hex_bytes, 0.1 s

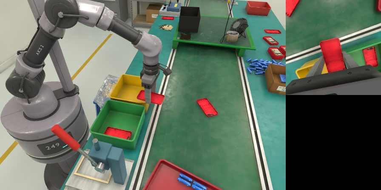R 30 612 646, 1 100 -1, -37 0 -93, 64. Camera 736, -1 68 73, 100 1 0

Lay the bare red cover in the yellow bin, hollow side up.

6E97A480E8047F37A781E
